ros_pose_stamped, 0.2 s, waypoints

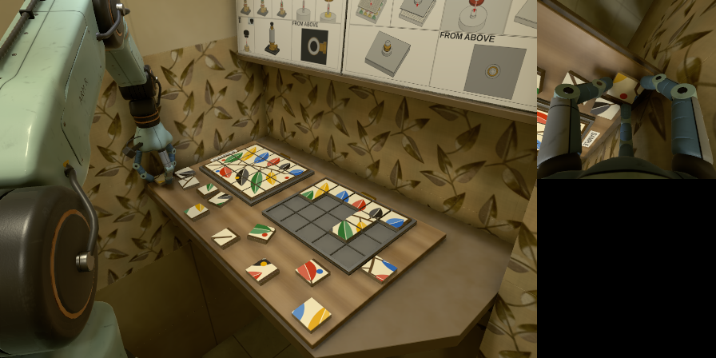R 457 437 835, 1 2 -100, 30 95 2, 46, tips 0 -30 146, 28 15 146, -27 15 146. Base. Camera -68 -288 1294, 70 50 -51, 54 -84 -9
pose: {position: {x: 0.4570, y: 0.4370, z: 0.8346}, orientation: {x: 0.153, y: 0.988, z: 0.008, w: 0.003}}
gripper: {position: 0.0461}
thumb: {thumb_x: 0.0000, thumb_y: -0.0304, thumb_z: 0.1455}
index: {index_x: 0.0279, index_y: 0.0149, index_z: 0.1457}
middle: {middle_x: -0.0274, middle_y: 0.0147, middle_z: 0.1455}
base: {forward: 0.0000, left: 0.0000, turn_left: 0.000}

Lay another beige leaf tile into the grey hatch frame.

pose: {position: {x: 0.4577, y: 0.4219, z: 0.8477}, orientation: {x: 0.175, y: 0.985, z: 0.008, w: 0.003}}
gripper: {position: 0.0312}
thumb: {thumb_x: 0.0000, thumb_y: -0.0209, thumb_z: 0.1422}
index: {index_x: 0.0126, index_y: 0.0073, index_z: 0.1400}
middle: {middle_x: -0.0128, middle_y: 0.0078, middle_z: 0.1399}
base: {forward: -0.0001, left: 0.0000, turn_left: 0.000}
